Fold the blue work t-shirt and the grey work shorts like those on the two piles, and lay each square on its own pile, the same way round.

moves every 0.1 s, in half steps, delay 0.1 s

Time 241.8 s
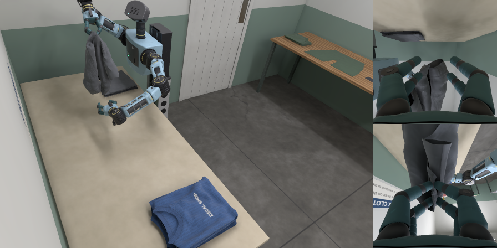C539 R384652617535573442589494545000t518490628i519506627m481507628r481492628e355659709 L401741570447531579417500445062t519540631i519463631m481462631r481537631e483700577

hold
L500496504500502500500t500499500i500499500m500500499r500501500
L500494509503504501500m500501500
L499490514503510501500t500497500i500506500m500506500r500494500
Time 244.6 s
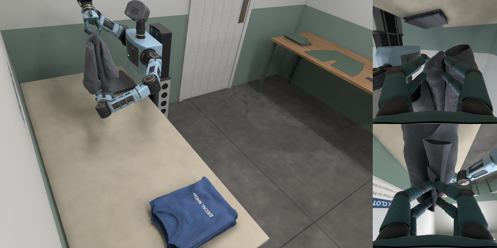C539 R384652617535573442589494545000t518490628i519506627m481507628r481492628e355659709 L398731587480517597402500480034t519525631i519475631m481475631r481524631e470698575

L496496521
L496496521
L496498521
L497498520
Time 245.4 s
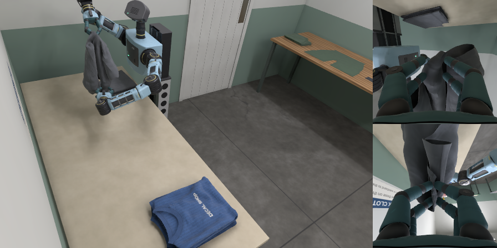C539 R384652617535573442589494545000t518490628i519506627m481507628r481492628e355659709 L397730592480517597402500480034t519525631i519475631m481475631r481524631e472698575

L498500517
L498502517
L498502517
L498502517
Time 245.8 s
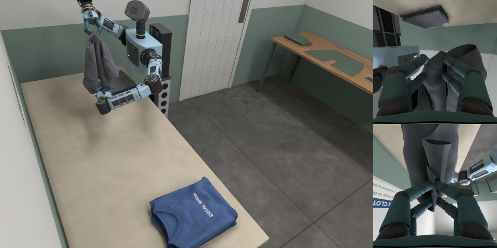C539 R384652617535573442589494545000t518490628i519506627m481507628r481492628e355659709 L396731595480517597402500480034t519525631i519475631m481475631r481524631e472698575

L498502517
L500502516
L501502513
L501502511
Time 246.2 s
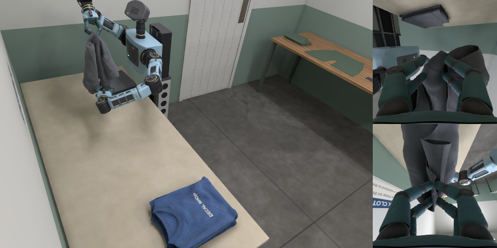C539 R384652617535573442589494545000t518490628i519506627m481507628r481492628e355659709 L396731597480517597402500480034t519525631i519475631m481475631r481524631e473699575

L499500507
hold
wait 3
L499500507t500499500i500501500r500499500
L499500510
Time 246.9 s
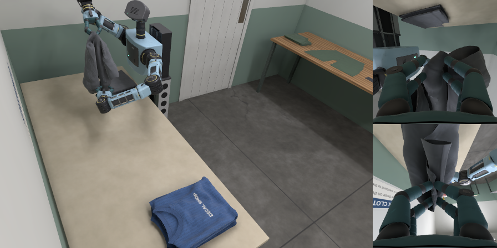C539 R384652617535573442589494545000t518490628i519506627m481507628r481492628e355659709 L395731597480517597402500480034t519525631i519475631m481475631r481524631e473699575

L497500511t500491497i500513496m500513497r500487496
L495500512t500481493i500527489m500526490r500473489
L495500512t500473488i500538479m500538480r500462479
L495500512i500529484m500530484r500471484
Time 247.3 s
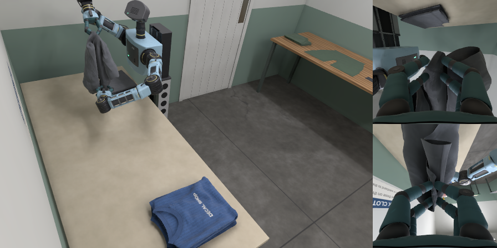C539 R384652617535573442589494545000t518490628i519506627m481507628r481492628e355659709 L395732598480517597402500480014t519516629i519486628m481485628r481513628e473699575

L497500511t500489496i500516493m500517492r500483492
L497500511t500493499i500510497m500512496r500489496
L499500510t500494499i500509497m500510496r500490496
L499498510t500492497i500512495m500513494r500487494
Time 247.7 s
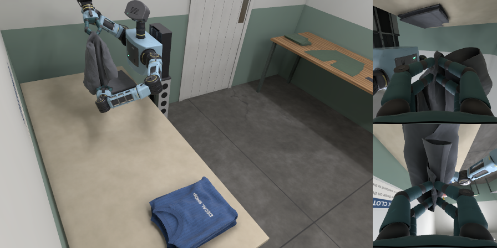C539 R384652617535573442589494545000t518490628i519506627m481507628r481492628e355659709 L394732600480517597402500480000t518510628i519493627m481491627r481508627e472699575

L500498509t500489495i500516492m500517492r500483492
L500498509t500486494i500519489m500521489r500479489
L500500509t500477486i500531477m500533476r500468476
L500500509t500475485i500533474m500535473r500465473
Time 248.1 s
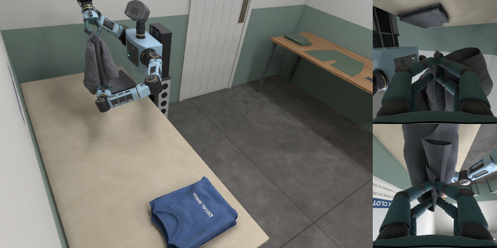C539 R384652617535573442589494545000t518490628i519506627m481507628r481492628e355659709 L394732601480517597402500480000t518510628i519493627m481491628r481507627e472699575

L500500509t500475484i500534473m500536472r500465472
hold
hold
L500498504
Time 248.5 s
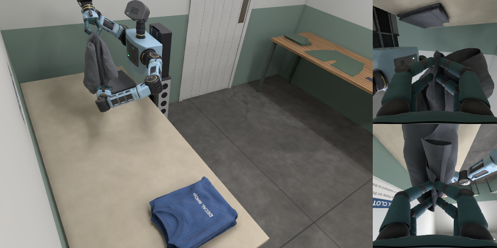C539 R384652617535573442589494545000t518490628i519506627m481507628r481492628e355659709 L394732602480517597402500480000t518509628i519494627m481492628r481507627e473699575

hold
L500498504
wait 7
R499502507 L509496495496500500500e502492499
R496506509 L516492487492500498500e508490502
R492514511 L527486471485500497500e518482504
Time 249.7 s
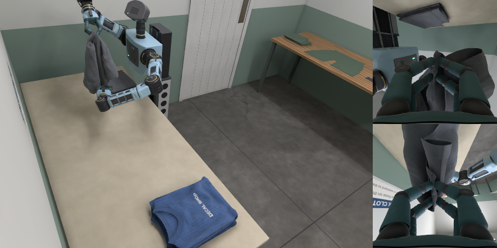C539 R384653617535573442589494545000t518490628i519506627m481507628r481492628e355659709 L394732601480518596402500480000t518509628i519494627m481492628r481507627e473698575

R492520514e484512513 L536480462482500496500
R489524513e481514515 L539476455477500496500
R487528514e479516516 L541472454476500495500m500536471
R487530514e478518514 L540470457476500495500
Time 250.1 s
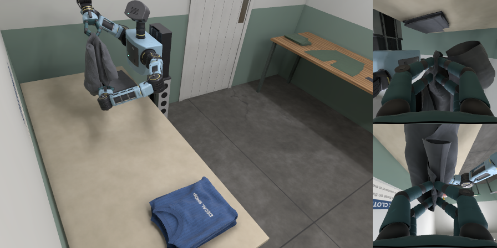C539 R382656618535573442589494545000t518490628i519506627m481507628r481492628e352661712 L400730594480528594402500480000t518509628i519494627m481492628r481507627e478695576

R486532512e478520514 L537468459476500495500
R488534511 L535466464476500495500
R489536509 L533466468476502495500
R490536506503504501500 L530464472473502497500
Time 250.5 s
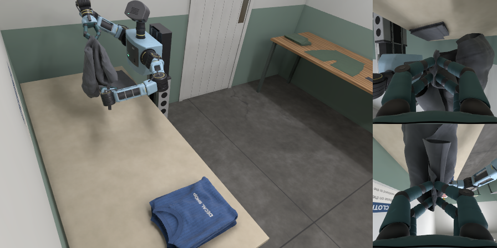C539 R380662620535573441589494545000t518490628i519506627m481507628r481492628e348665714 L406725587481541589402500479000t518509628i519494627m481492628r481507627e482694577

R490538506505510502500 L528462476471502498500
R490540503508516502500 L525460479470502499500
R490542503511520503500 L525458479468502500500
R490544503511520503500 L524456482468504500500
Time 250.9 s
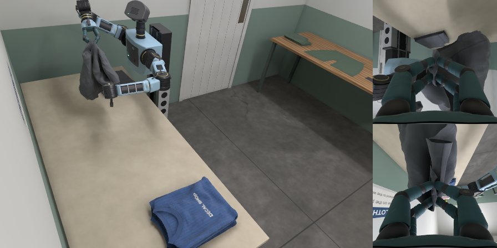C539 R378668620531575442592493539000t518490628i519506627m481507628r481492628e346667716 L410719582482555582402498480000t518509628i519494627m481492628r481507627e486692578

R489546501512522505500e499498507 L524454482468504500500
R489548501512522505500e500496504 L523452483468504500500t500474484
R487550501512522505500e501498502 L523450483468502500500
R487550501511522503500e500502500 L524446485468502500500
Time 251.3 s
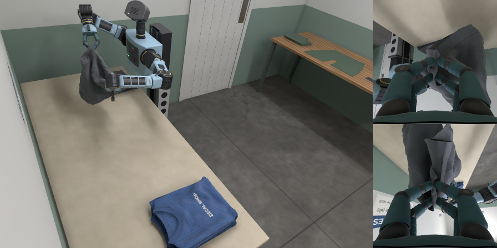C539 R376675619523579444595493529000t518490628i519506627m481507628r481492628e346666717 L413714579484567572402495482000t518509628i519494627m481492628r481507627e487691578

R486552499511520503500e500504496 L522446486468502500500
R487554498511520503500e500504496 L521444488466502501500
R486558496510522506500e501504493 L519442489466504501500
R486560496510522506500e502504492 L518440492466504501500
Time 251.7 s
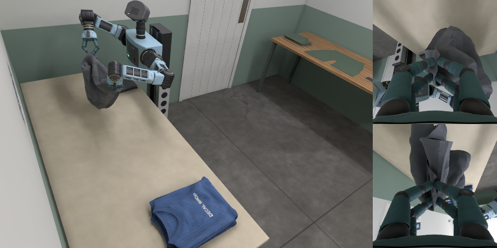C539 R373686618514584447598493516000t518490628i519506627m481507628r481492628e346667716 L417704575484581557402492485000t518509628i519494627m481492628r481507627e488688579

R486560496510522506500e503506489 L517438493468504500500e497466506
R484562495511522503500e502506487 L514436497468502500500e501452511
R484566495511522503500e503508485 L512434498468502500500e505440518
R483568494511520503500e504510482 L513432499468502500500e507436521
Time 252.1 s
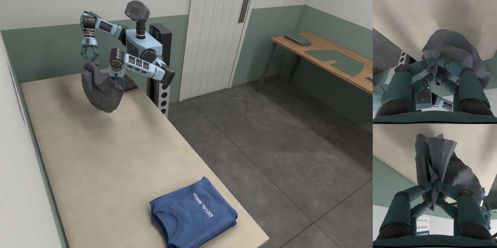C539 R371696617506587451600495503000t518490628i519506627m481507628r481492628e346668715 L420695573485590542401489488000t518509628i519494627m481492628r481507627e488681581

R484568493512520505500 L513434502468502500500e506438524
R487558493509518504500 L511440503472502499500e504444523
R489546497506514503500 L507452505478502501500e504456520
R495528498504510503500 L505468504
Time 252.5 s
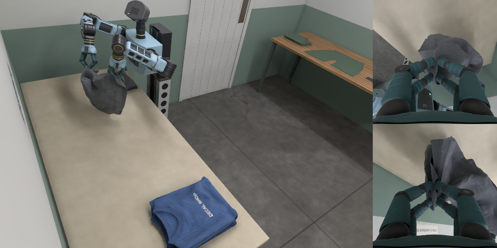C539 R368706616500590456600497493000t518490628i519506627m481507628r481492628e347669712 L421686573486595527401488491000t518509628i519494627m481492628r481507627e489674583

hold
hold
hold
R500498504
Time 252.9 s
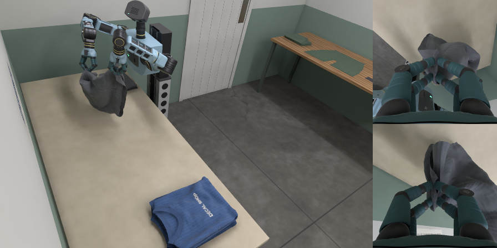C539 R367710615497591458599498489000t518490628i519506627m481507628r481492628e347669711 L422682573485596522401487492000t518509628i519494627m481492628r481507627e490670585

hold
hold
hold
hold
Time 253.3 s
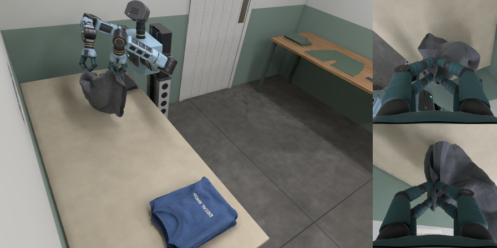C539 R367710615497591458599498489000t518490628i519506627m481507628r481492628e347669711 L422682573485596522401487492000t518509628i519494627m481492628r481507627e490670585

hold
hold
hold
hold
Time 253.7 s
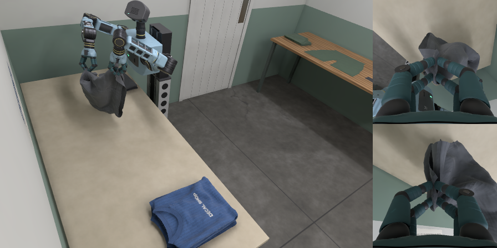C539 R367710615497591458599498489000t518490628i519506627m481507628r481492628e347669711 L422682573485596522401487492000t518509628i519494627m481492628r481507627e490670585

hold
hold
hold
hold
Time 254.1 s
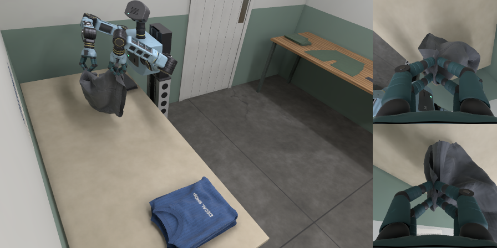C539 R367710615497591458599498489000t518490628i519506627m481507628r481492628e347669711 L422682573485596522401487492000t518509628i519494627m481492628r481507627e490670585

hold
hold
hold
hold
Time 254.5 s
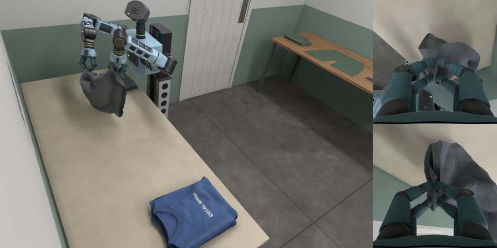C539 R367710615497591458599498489000t518490628i519506627m481507628r481492628e347669711 L422682573485596522401487492000t518509628i519494627m481492628r481507627e490670585

hold
hold
hold
hold
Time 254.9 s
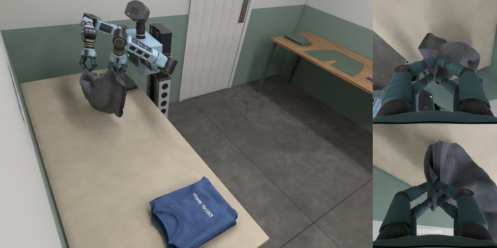C539 R367710615497591458599498489000t518490628i519506627m481507628r481492628e347669711 L422682573485596522401487492000t518509628i519494627m481492628r481507627e490670585

hold
hold
hold
hold
hold
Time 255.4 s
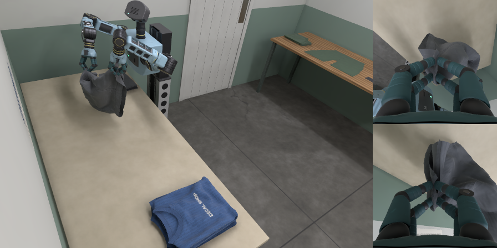C539 R367710615497591458599498489000t518490628i519506627m481507628r481492628e347669711 L422682573485596522401487492000t518509628i519494627m481492628r481507627e490670585

hold
hold
hold
L502496503499502503500
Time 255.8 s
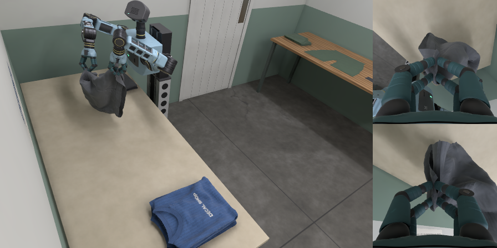C539 R367710615497591458599498489000t518490628i519506627m481507628r481492628e347669711 L422682573485596522401487492000t518509628i519494627m481492628r481507627e490670585

R502500503i500466472 L500492504496506505500
Rt500519490i500474482m500472481r500529480 L500488504493512508500
Rt500503499i500495497m500494497r500507496 L498486505492516511500e500510496
R500498504499498498500t500491503i500512503m500510503r500490502 L498484505493518513500e499514494
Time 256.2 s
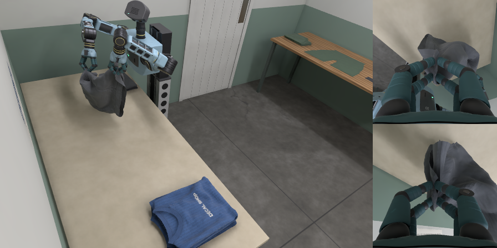C539 R367710615497591458599498489000t518490628i519506627m481508628r481492629e347669711 L421681573483596520401483498000t518509628i519494627m481492628r481507627e490671585

R499496503499496498500t500488503i500516504m500514503r500486503 L496484505493518516500e495516491
R500494504498494497500t500485503i500520504m500518503r500483503 L496482505493520516500e496514493
R500494504t500493501i500511502m500511501r500490501 L494482506493520516500e496512493
R501492506496494497500t500494500i500508500m500508500r500493500 L494480506493520516500e497508495
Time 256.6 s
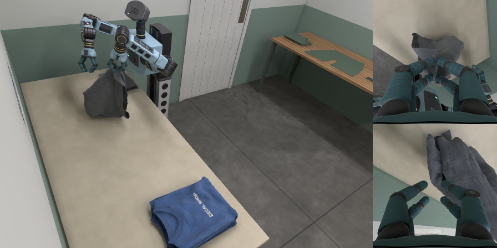C539 R367709615499591458600497491030t518476631i519523631m481523631r481477631e346670712 L420679573477596518404475509000t519509628i519494627m481492628r481507627e490673584

R502490508496492497500t500495500i500505500m500505500r500495500 L494480506493520516500
R502490508496492497500t500495500i500505500m500505500r500495500 L492480507493520516500
R500490509498492497500t500495500i500506500m500505500r500494500 L492480507493520516500
R500492509498494497500t500495500i500506500m500505500r500494500 L490478508488522516500
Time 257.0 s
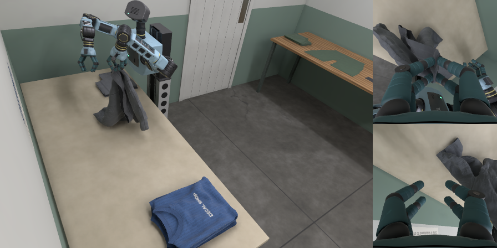C539 R367708616502590456600495496041t518471631i519529631m481529631r481471631e345671713 L419676573471594517408468521000t519509628i519494627m481492628r481507627e490674583

R500494512498492497500t500495500i500506500m500505500r500494500 L490478508484524516500
R501498518494490497500t500495500i500505500m500506500r500494500 L490478508479528516500
R500504525488486495500t500495500i500505500m500506500r500494500 L489478509476530515500
R495512537483482494500t500495500i500506500m500506500r500494500 L488476511475530516500
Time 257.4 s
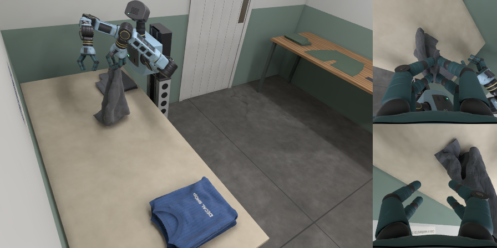C539 R367708618507588454600493501054t518465631i519535631m481535631r481465631e343672716 L417673574465593512415463538000t519509628i519494627m481492628r481507628e490674584

R492520548481480495500t500495500i500506500m500506500r500495500 L488476511475530516500
R490528560481480495500t500495500i500506500m500506500r500495500 L485476510475530516500
R489534568481480495500t500495500i500505500m500505500r500495500 L485476510475532516500
R489540570480480493500t500494500i500506500m500506500r500494500 L485476510475532516500r500464471
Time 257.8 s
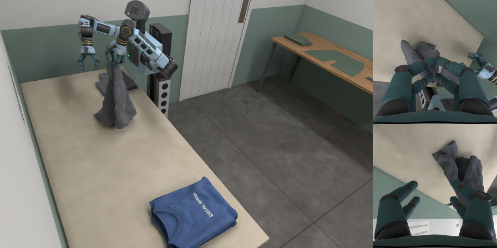C539 R366712626515582445599491513066t518459631i519541631m481541631r481459631e337679728 L415669575458591506427463557000t519509628i519494627m481492628r481507628e490674584

R490542569480480493500t500495500i500505500m500505500r500494500e476556593 L483474511475532516500
R492542564480480493500t500495500i500506500m500506500r500494500e485550588 L482474512476530515500
R494542558481480495500t500495500i500506500m500506500r500494500e492548580 L482474512476530515500
R496542550479480496500 L482474512476530515500
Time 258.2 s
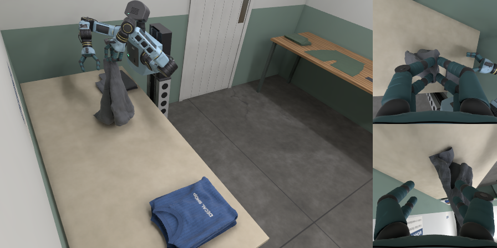C539 R365718636524575438596489525079t518452631i519547631m481548631r481452631e333688743 L411666576451587501441466574000t519509628i519494627m481492628r481507628e490673584

R496542543479482496500t500496500i500504500m500504500r500496500 L482474512475532516500
R499542539477482496500i500503500m500503500r500497500 L480472513475532516500
R500544537478482498500t500496500i500504500m500504500r500496500 L478472514476532518500
R501546534478482498500 L477472513476530518500i500534473
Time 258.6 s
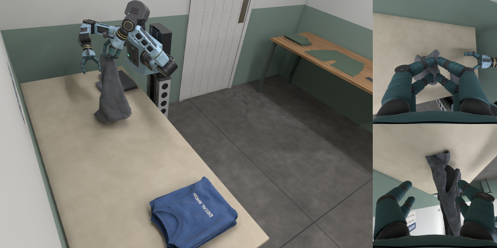C539 R364725642532566432593492536087t518448631i519552631m481552631r481448631e334696754 L408662577443582499459473587000t519509628i519494627m481492628r481507628e490673584

R501548534478482498500t500496500i500504500m500504500r500496500 L476472514476530518500
R501550531477482496500 L476472514475530516500
R500552530477482496500t500497500i500504500m500504500r500496500 L475472516475532516500
R501552527477482496500 L475470516475532516500
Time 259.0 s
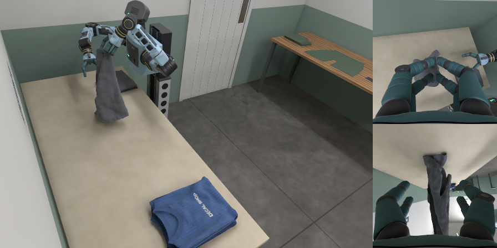C539 R364733646540557428589495546095t518444631i519555632m481555631r481445631e336705762 L403657579436577498476482596000t519509628i519494627m481492628r481507628e489672584

R502552524480482497500t500498500i500503500m500503500r500497500 L474470515476530515500
R503546519483486498500 L477474513480526513500
R503538514486488499500 L483478510483520511500
R503522510 L490486508489514509500
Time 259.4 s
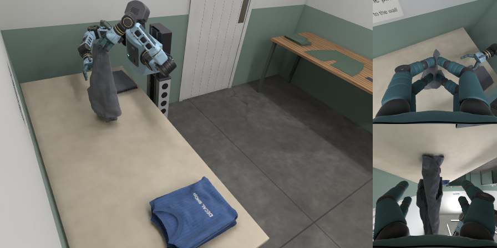C539 R365741649547549427584499554100t518442631i519558631m481558631r481442631e338711766 L399653581430571500492493599000t519509628i519494627m481492628r481507628e488672584

hold
R502504503
hold
hold
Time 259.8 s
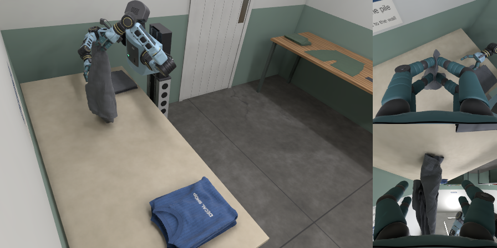C539 R365742650548547426583500555100t518442631i519558631m481558631r481442631e339713767 L398652581428570500496495600000t519509628i519494627m481492628r481507628e488672584

hold
hold
hold
R503498501
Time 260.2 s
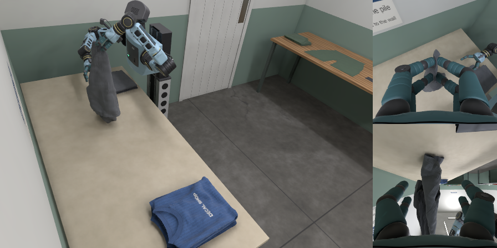C539 R365742650548548427583500555100t518442631i519558631m481558631r481442631e339713767 L398652581428570500496495600000t519509628i519494627m481492628r481507628e488672584

hold
hold
hold
hold
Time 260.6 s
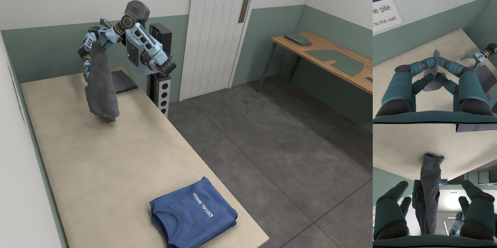C539 R365742650548548427583500555100t518442631i519558631m481558631r481442631e339713767 L398652581428570500496495600000t519509628i519494627m481492628r481507628e488672584

hold
hold
hold
hold
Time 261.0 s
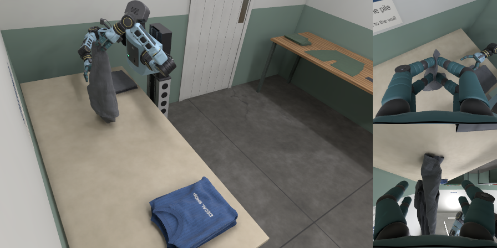C539 R365742650548548427583500555100t518442631i519558631m481558631r481442631e339713767 L398652581428570500496495600000t519509628i519494627m481492628r481507628e488672584

hold
hold
hold
hold
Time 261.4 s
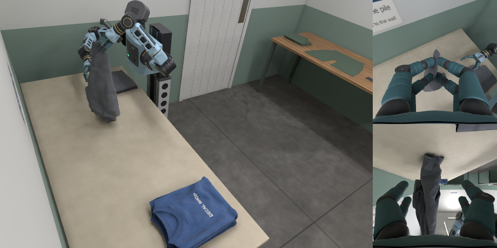C539 R365742650548548427583500555100t518442631i519558631m481558631r481442631e339713767 L398652581428570500496495600000t519509628i519494627m481492628r481507628e488672584

hold
hold
hold
hold
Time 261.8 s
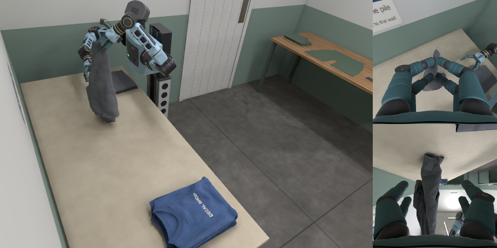C539 R365742650548548427583500555100t518442631i519558631m481558631r481442631e339713767 L398652581428570500496495600000t519509628i519494627m481492628r481507628e488672584

hold
hold
hold
hold
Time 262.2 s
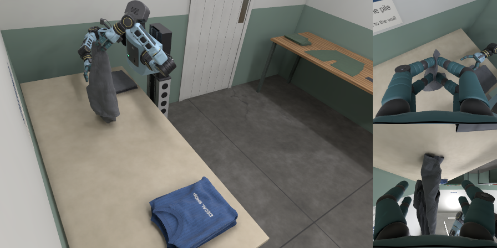C539 R365742650548548427583500555100t518442631i519558631m481558631r481442631e339713767 L398652581428570500496495600000t519509628i519494627m481492628r481507628e488672584

hold
hold
hold
hold
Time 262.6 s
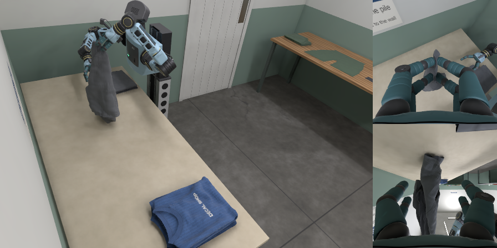C539 R365742650548548427583500555100t518442631i519558631m481558631r481442631e339713767 L398652581428570500496495600000t519509628i519494627m481492628r481507628e488672584

hold
hold
hold
hold
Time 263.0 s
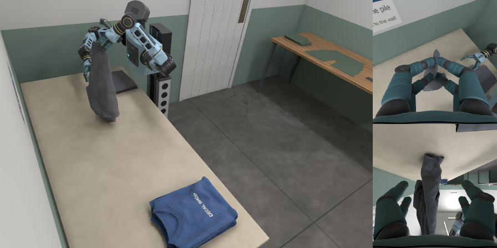C539 R365742650548548427583500555100t518442631i519558631m481558631r481442631e339713767 L398652581428570500496495600000t519509628i519494627m481492628r481507628e488672584

hold
hold
hold
hold
hold
